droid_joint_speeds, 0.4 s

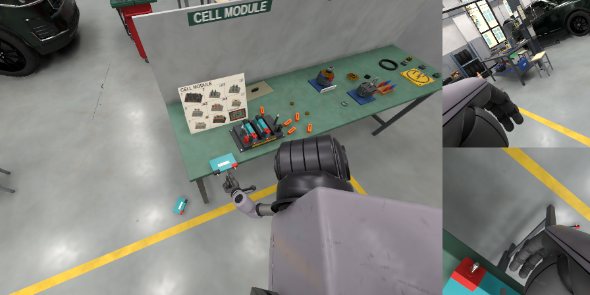R joints -34 3 78 -74 -40 -62, 199 -425 819, 54 -84 -6, -3 6 -100, 43, tips 15 18 125, 23 76 126, 5 76 125, -11 40 66, -27 38 60. L joints -57 8 135 -1 -23 17, 229 275 984, 30 -14 -94, -95 -10 -29, 42, tips 15 -18 124, 23 -75 125, 5 -75 125, -13 -76 122, -34 -76 109. Torso joints 617. Base. Camera 173 -67 1715, 10 -51 -86, -98 -19 0

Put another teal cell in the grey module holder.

[0.05, 0.00, -0.17, -0.29, -0.05, 0.28, 0.55, 0.000, 0.000, 0.000, 0.000, 0.000, 0.000, 0.000, 0.000, 0.000, 0.000, 0.000, 0.000, 0.000, 0.000, 0.000, 0.00, 0.00, 0.00, 0.00, 0.00, 0.00, 0.56, 0.000, 0.000, 0.000, 0.000, 0.000, 0.000, 0.000, 0.000, 0.000, 0.000, 0.000, 0.000, 0.000, 0.000, 0.000, 0.000, 0.000, 0.000, 0.000]
